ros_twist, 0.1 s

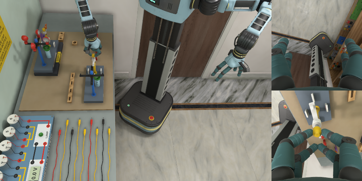R 411 -246 197, -20 -8 -98, 35 -94 1, 14, tips 18 -14 130, 19 16 131, -19 9 130, -19 -4 129. L 252 470 324, 0 0 -100, 77 -64 0, 112, tips 19 66 131, 19 -66 131, -19 -66 131, -19 66 131. Base. Camera 1180 408 1139, -56 -26 -79, -51 85 8

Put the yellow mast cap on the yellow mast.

right_twist: {linear: {x: 0.002, y: 0.000, z: -0.015}, angular: {x: 0.00, y: 0.00, z: 0.00}}
right_gripper: {position: 0.000}
right_thumb: {thumb_x: 0.000, thumb_y: 0.000, thumb_z: 0.000}
right_index: {index_x: 0.000, index_y: 0.000, index_z: 0.000}
right_middle: {middle_x: 0.000, middle_y: 0.000, middle_z: 0.000}
right_ring: {ring_x: 0.000, ring_y: 0.000, ring_z: 0.000}
left_twist: {linear: {x: 0.000, y: 0.000, z: 0.000}, angular: {x: 0.00, y: 0.00, z: 0.00}}
left_gripper: {position: 0.112}
left_thumb: {thumb_x: 0.000, thumb_y: 0.000, thumb_z: 0.000}
left_index: {index_x: 0.000, index_y: 0.000, index_z: 0.000}
left_middle: {middle_x: 0.000, middle_y: 0.000, middle_z: 0.000}
left_ring: {ring_x: 0.000, ring_y: 0.000, ring_z: 0.000}
cmd_vel: {linear: {x: 0.000, y: 0.000}, angular: {z: 0.00}}
